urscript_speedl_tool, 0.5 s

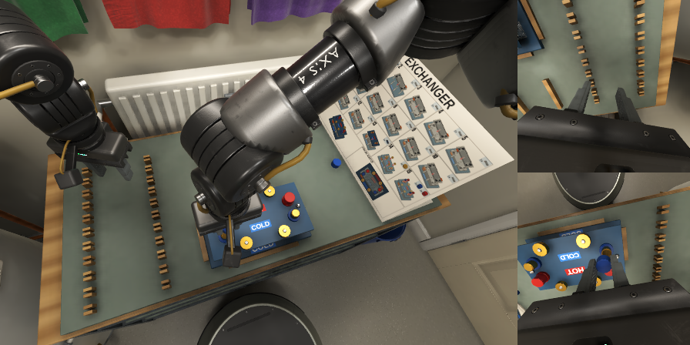R -7 498 143, 0 100 -1, -94 0 -35, 25. L -250 484 246, 0 100 0, -99 0 11, 46. Base. Camera 638, 10 87 48, 99 -12 0

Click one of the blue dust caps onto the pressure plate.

speedl(in_tool([0.003, 0.005, 0.001, 0.01, -0.02, -0.04]), a=5) # right
rq_move(255) # right
speedl(in_tool([0.000, 0.000, 0.000, 0.00, 0.00, 0.00]), a=5) # left
rq_move(149) # left
set_base([0.000, 0.000, 0.000])
